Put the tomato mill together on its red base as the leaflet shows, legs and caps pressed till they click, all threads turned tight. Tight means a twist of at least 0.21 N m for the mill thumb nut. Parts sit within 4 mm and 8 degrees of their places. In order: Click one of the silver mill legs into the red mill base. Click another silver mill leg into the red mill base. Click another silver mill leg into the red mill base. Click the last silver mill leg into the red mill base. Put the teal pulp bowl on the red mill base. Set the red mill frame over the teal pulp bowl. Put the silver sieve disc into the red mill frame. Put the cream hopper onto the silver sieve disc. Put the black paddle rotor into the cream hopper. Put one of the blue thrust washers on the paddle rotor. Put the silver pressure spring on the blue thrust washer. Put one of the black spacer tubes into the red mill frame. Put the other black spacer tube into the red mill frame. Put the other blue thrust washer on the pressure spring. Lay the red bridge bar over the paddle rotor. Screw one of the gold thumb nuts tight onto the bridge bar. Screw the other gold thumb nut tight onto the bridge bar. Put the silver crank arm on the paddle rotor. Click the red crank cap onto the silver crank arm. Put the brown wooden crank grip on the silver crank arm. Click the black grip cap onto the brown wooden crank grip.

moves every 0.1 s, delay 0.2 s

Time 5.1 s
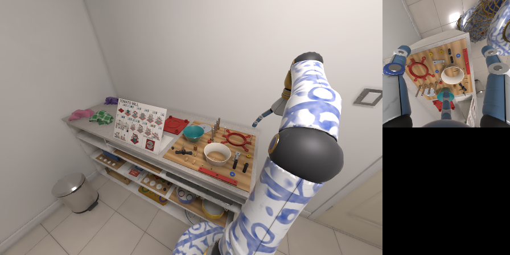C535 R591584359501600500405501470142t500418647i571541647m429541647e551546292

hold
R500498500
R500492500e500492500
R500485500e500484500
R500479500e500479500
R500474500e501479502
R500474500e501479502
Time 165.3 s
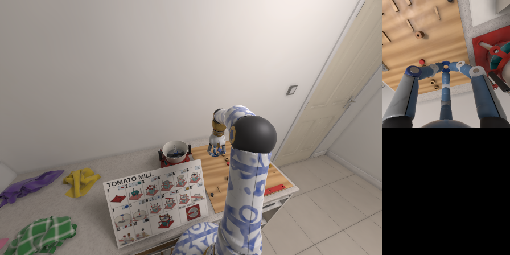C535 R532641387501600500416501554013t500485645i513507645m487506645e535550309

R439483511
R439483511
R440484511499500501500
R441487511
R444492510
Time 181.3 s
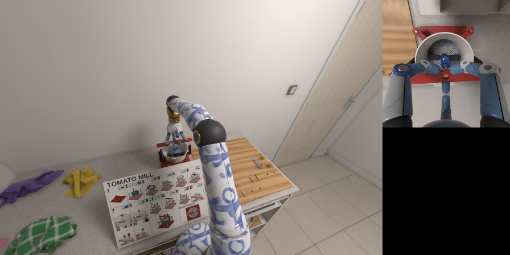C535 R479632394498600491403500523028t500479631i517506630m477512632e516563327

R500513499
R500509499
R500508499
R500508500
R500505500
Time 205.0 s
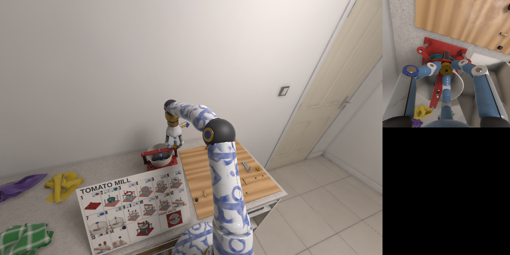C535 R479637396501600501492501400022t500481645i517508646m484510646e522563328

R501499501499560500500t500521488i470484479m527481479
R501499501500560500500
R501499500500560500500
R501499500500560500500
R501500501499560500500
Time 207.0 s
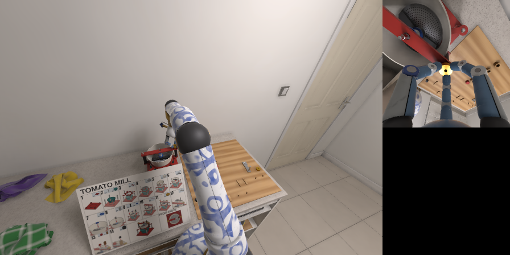C535 R479636396500600500595500530019t500481645i515508645m485509645e502562319

R501501501500560499500i472484479
R501501501500560499500
R501501501499560499500i474483480
R501502501499556500500
R501501501500536500500
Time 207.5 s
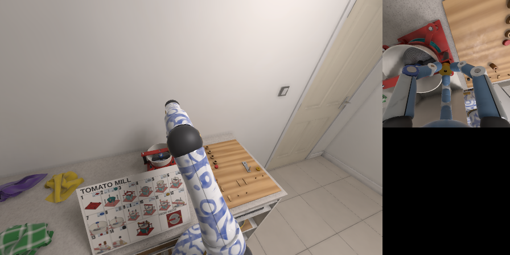C535 R479636396500600500570500429019t500481645i514509645m484509645e497563318

hold
R501501502500502499500
hold
Rt500522488i475482481
R500500501500500500500
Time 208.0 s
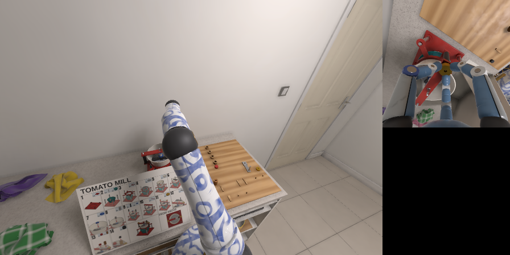C535 R479636396500600501534500406020t500482644i514509645m484509645e495563317

hold
hold
hold
R500500500500500500500
hold
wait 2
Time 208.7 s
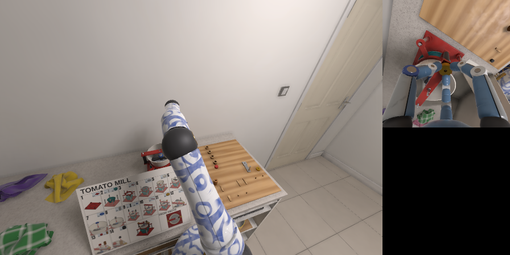C535 R479636396500600501533501405020t500481645i515508645m484509645e495563316

R500500501t500522488i476483482m527483480
R501501502500498500500t500511495i488491493m514491492
R501502502500495500500t500499500i499500500m500499500
R501502502500491500500i501500500m499500500
R501502502500485500500t500498500i501500500
R501501501500475500500t500498500i502500500m500501500
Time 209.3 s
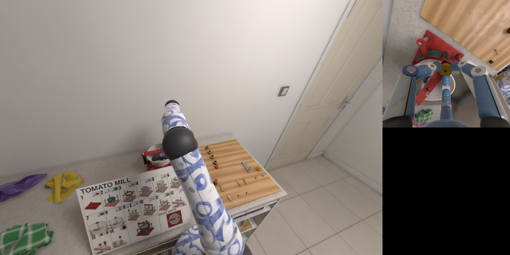C535 R479636396500600501539501408023t500480645i516510645m482510646e495563317

R500500500500464500500t500498500m500501499
R500499500501452500500t500499500
R500499500501444501500
R500499500501441501500t500501500
R500500500501441500500t500500501i502501500m499500500
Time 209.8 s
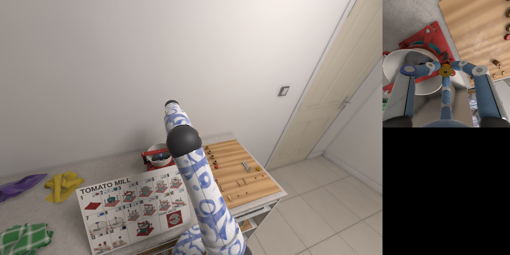C535 R479636396500600501590500457027t500478645i517510645m480511645e499562318

R500500499501440500500t500499501i503502501m498501501
R500499499500440500500t500499500i503502500
R500499500500440500500i502501500
R499500500500440501500t500499500
R500500500500440501500
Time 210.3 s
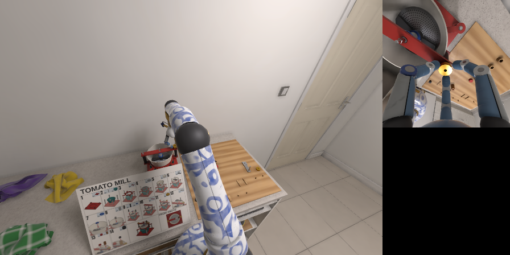C535 R479636396501600501580499561031t500477645i520512646m479512646e504561320

R500499500501440500500t500499500i501501500
R500499500501441500500t500498501i501501501m499501501
R500499499500440500500i501501501
R500499500500440500500m499501500
R500500500500440501500i501500500
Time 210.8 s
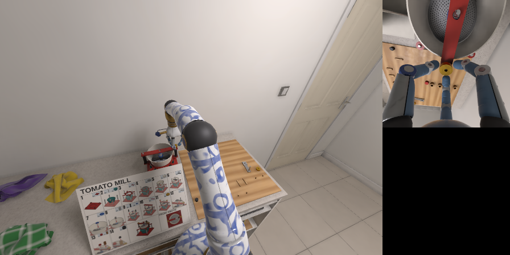C535 R479636396501600501482499598034t500475646i522513646m478513647e509561321

R500500500500440501500
R500499500501441500500
R499499500501440500500
R500500500501440500500
R500500500500440500500
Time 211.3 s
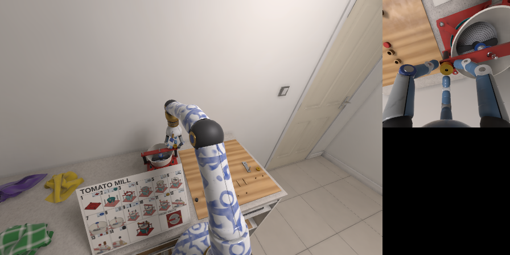C535 R479636396500600501404500529036t500474646i523513646m478513646e514561323

R500499499500441500500
R500499500501440500500
R500499500501440500500
R500500500501441500500
R500500500500440500500
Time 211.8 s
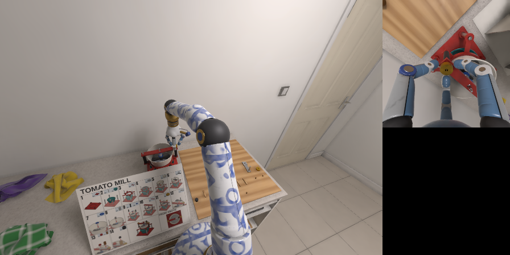C535 R479636396500600501431501428036t500474646i523513647m478513646e519562326

R500499499500440500500
R500499500501444500500
R500500500501465500500
R500500500500487500500
hold
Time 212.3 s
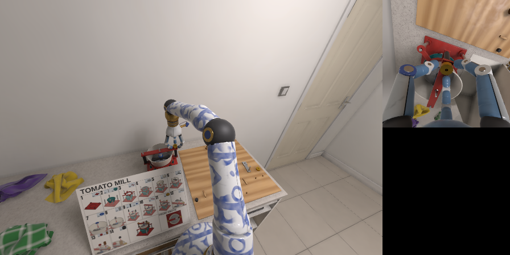C535 R479636397501600501519501402036t500474646i523513646m478513646e524564328

hold
R501501500500502500500t500503500i498499500m502499500
R501502500500504500500t500505500i496498500m504497500
R500501500500508500500t500505500i496498500
R500500499500514500500t500504500i496498500m504497500
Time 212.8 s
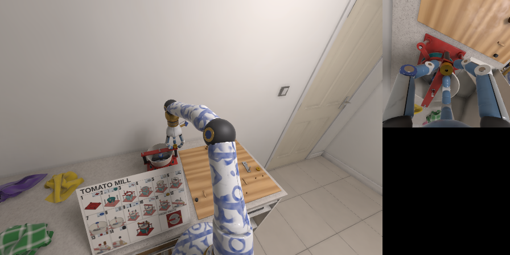C535 R479637396501600500519500402031t500477647i521512647m479512646e524564328

R500500500500525500500t500504499i495497498m505497498
R500500500500536500500t500512495i485492493m515492493
R500500500500547500500t500519490i478487486m522487486
R500499500499555500500i479488487
R500499500499559500500t500515492i481490489m518489489
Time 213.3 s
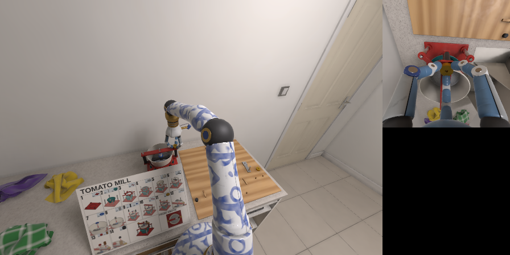C535 R479637396501600501466501406021t500482646i517509646m484510646e521563327

R500499500500560500500t500514493m517490490
R500499499500560500500
R500499500499560500500m517489490
R500499500499560500500
R500500500500560500500
